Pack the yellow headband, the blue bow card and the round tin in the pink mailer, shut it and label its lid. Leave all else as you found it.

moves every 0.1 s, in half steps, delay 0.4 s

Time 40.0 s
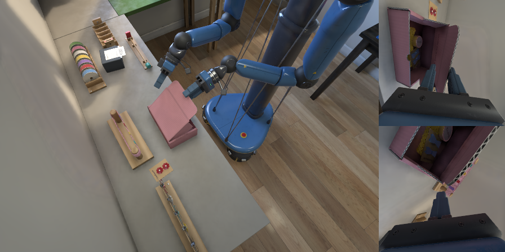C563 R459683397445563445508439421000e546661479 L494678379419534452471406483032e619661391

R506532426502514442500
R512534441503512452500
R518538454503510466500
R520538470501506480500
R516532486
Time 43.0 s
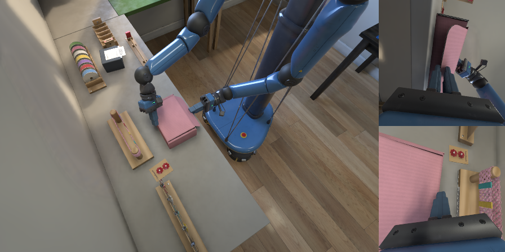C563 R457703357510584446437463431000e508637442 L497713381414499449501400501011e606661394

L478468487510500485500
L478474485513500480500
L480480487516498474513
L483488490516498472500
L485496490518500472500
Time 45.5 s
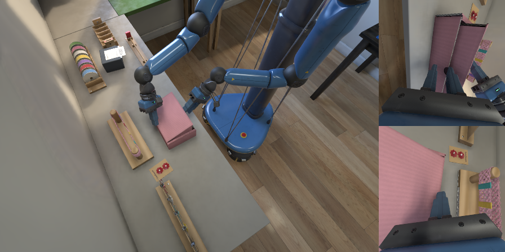C563 R458702357511584446438464431000e508637443 L493707378436567462442425466025e610661393

hold
R497482504500500500500 L498488500
R488458511498502502540 L498476500
R471448536490508511500 L496464499
R460456569486514516500 L496458499
R458468587485516518500 L494454501
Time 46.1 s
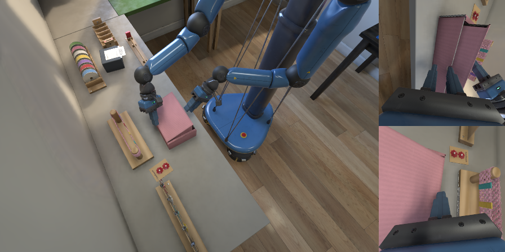C563 R458702357511584446437464431000e508637443 L495707380436567462442426467025e612661393

R457480593485516518500 L494452501
R457490595487516518500 L492450499
R459494595492516517500 L490450497
R461494596494516517500 L485454490
R461496596494516517500 L478462485
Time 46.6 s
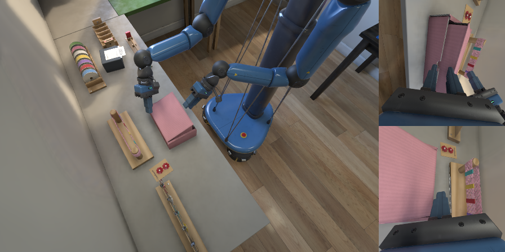C563 R451692368500580440436454438000e515647455 L494699379436567462442426466025e611661393

R462498598496516518500 L469478478
R462498598498516516500 L463494475
R462498598498518516500 L469510478
R462498598500518516500 L476520481
R464500598500518516500 L489528490
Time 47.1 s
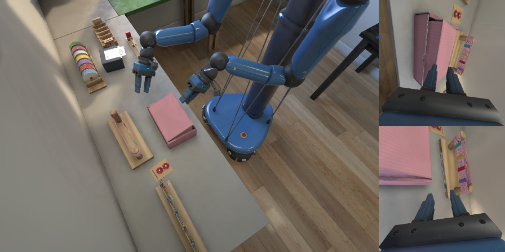C563 R439689397475571434438437455040e525656471 L490685377436567462442426466025e606661393

R464500600500518514500 L500534498
R464500600500520514500 L504534503
R464500600502520514500 L504532503
R464500600502520514500 L502530500
R464502600502520516500 L500526500
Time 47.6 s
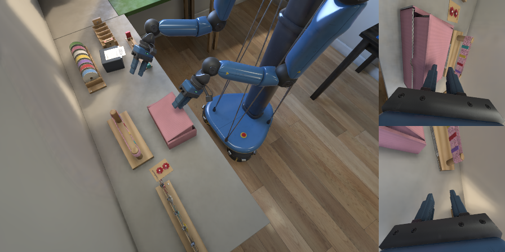C563 R428689424454565439442426466040e533659480 L483688372436567462442426466025e600661393

R466506600504520517500 L500520500
R466508600504522515500 L500516500
R466514600504524515500 L500512500
R469520597504524515500 L500512500
R475524577502520512500 L500514500
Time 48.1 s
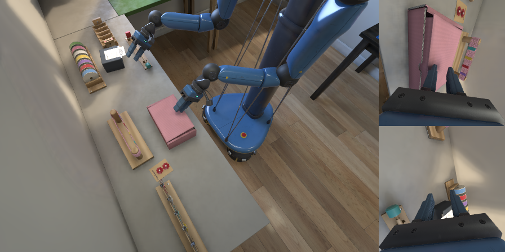C563 R419689452435557450447419475040e536660485 L484696372436567462442426466025e601661393

R480522556503516510500 L500512500
R490512529
R497504508502504502500 L500502500
hold
hold
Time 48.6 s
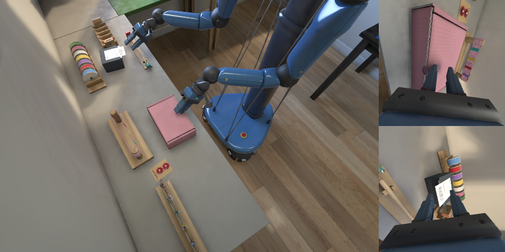C563 R410694478420549466454413483040e536660487 L484700372436567462442426467025e601661393

R491514495 L503478490
R479528491 L507456477
R469528488 L509456449
R465522487 L511470419
R467512487 L513478405
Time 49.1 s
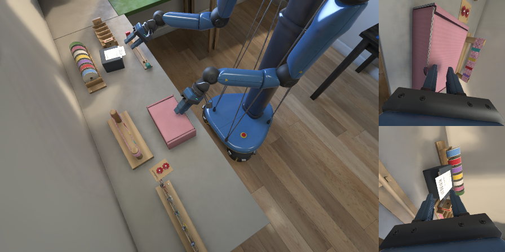C563 R409695482417547470456412484040e536660488 L484700372436567462442426467025e601661393

R471502488500498500460 L515480407
R475494489 L513484423
R481490493 L508488443500500500500
L504492470
R498498500
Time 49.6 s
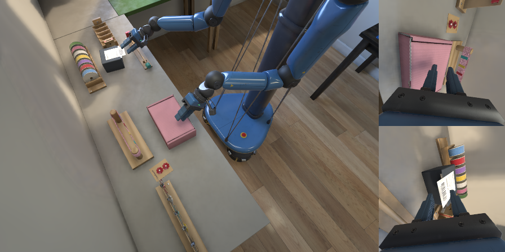C563 R401702479417547470456412484040e528658488 L486691356436567463442426466025e602661392

hold
hold
hold
hold
R494502497500500500500
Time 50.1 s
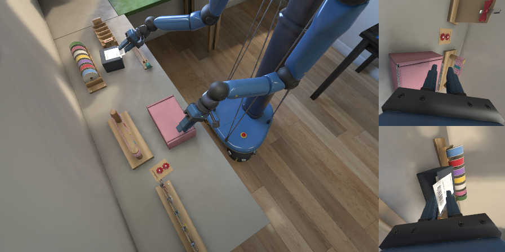C563 R398701478417547469456412484016e524656488 L488689343436567463442426466025e601661390

hold
hold
R500502500
hold
R504494503
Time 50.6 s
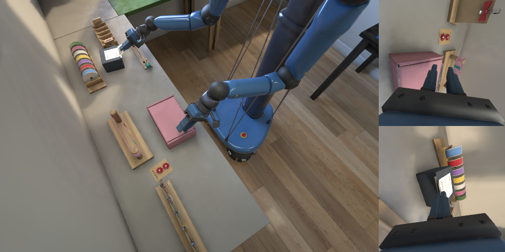C563 R397700478417547469456412484000e524656488 L489689343436567463442426466025e601661390

R509478505
R517460506
R521450507
R523442507
R528438504500498500500
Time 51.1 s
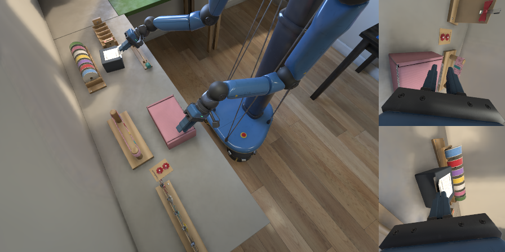C563 R396700477417547469456411484000e523656488 L488689343436567463442426466025e601661390

R534442485498486498500
R544456456498470498500
R552470430498458498500
R557486411496452497500
R558496403496452497500
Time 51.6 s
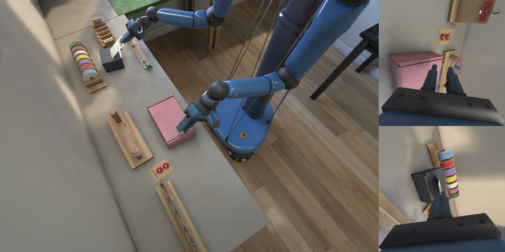C563 R403686479417547469456412483000e531658488 L489689343436567463442426466025e601661390

R556502401496452497500
R556506399494454499500
R556508399494454499500
R558508401494454499500
R558506403492456501500
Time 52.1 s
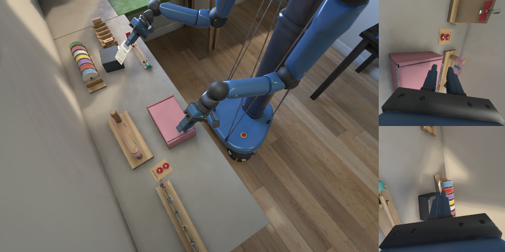C563 R415679463433548444461412471000e534659487 L488689343436567463442426466025e601661390

R558506403492456501500
R558508405492456501500
R557508407492456501500
R557508407490458501500
R557508407490458501500
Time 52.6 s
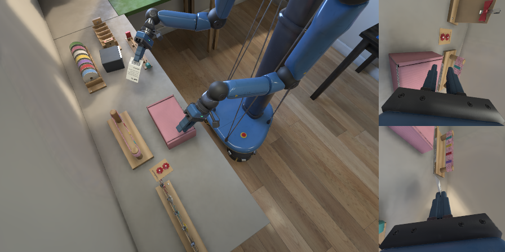C563 R432681433466545417477411461000e532659484 L488689343436567463442426466025e601661390

R559508409490458501500
R561508411488458502500
R560508413488460502500
R558508413490460503500
R558510415492462503500
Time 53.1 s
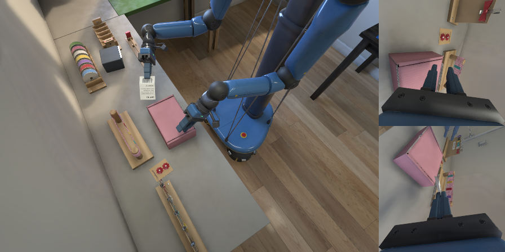C563 R448683407502537407494407463000e525657479 L488689343436567463442426466025e601661390

R553512426494468503500
R542510443494474503500
R525506463496484501500
R510502485
R502500498500498500500
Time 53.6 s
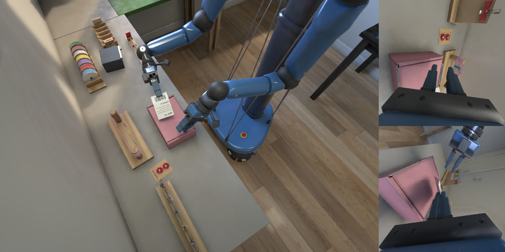C563 R465686383537528411508404473000e514650467 L488689343436567463442426466025e601661390

hold
hold
R500522500504500503500 L489502507
R500544498505500505500 L479504517
R498546502515500508500 L472504524
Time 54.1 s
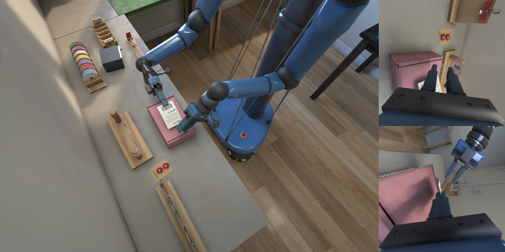C563 R471688374548525416513403478000e508645460 L488689343436567463442426466025e601661390

R493540509524500513500 L470504524
R492534511528502516500 L473502520
R497526508524502515500 L479504521
R499514504515500510500 L477512535500502502500
L471522549
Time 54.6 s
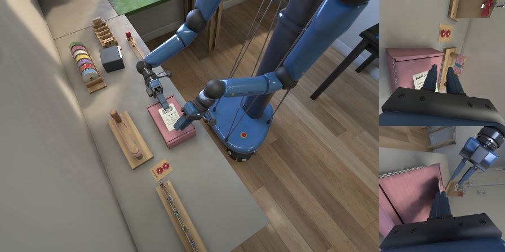C563 R471695374548532418516405473000e507644458 L485690347436567463442426466025e598660390

L471534550
L478540539
R500500500500500500500 L489536523
L497524508
L502512500
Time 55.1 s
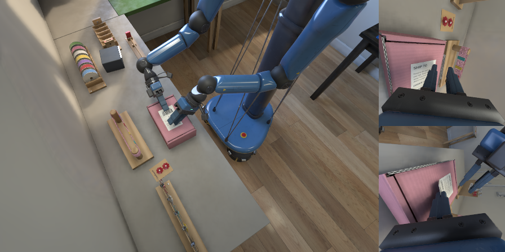C563 R470701375543550425525413457000e510646459 L477693355435567463442425467025e594660391

hold
R500498500
hold
R500498500
R500494500
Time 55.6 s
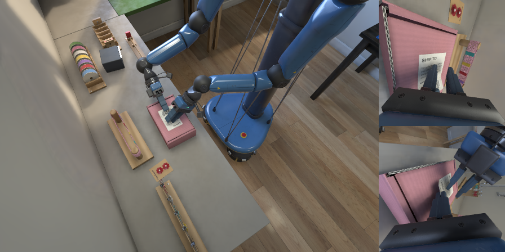C563 R470701375543550425525414457000e510646459 L474700361435566463443425467025e591659391

R498492500500500498512
R498490500
hold
hold
hold
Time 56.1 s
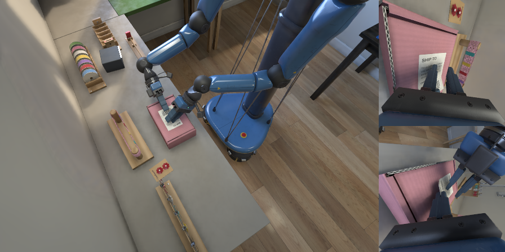C563 R470700375543550425525414456000e510646459 L474700361435566463443425467025e592659391

hold
R497500506
R489500519
R484496530
R489478521
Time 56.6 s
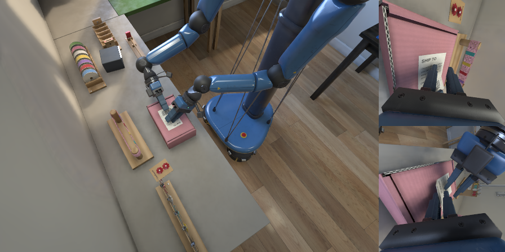C563 R470699375543550425525413457012e510646459 L474700361435566463443425467025e592659391

R500466498
R519482464
R534506440
R529520450
R516526474
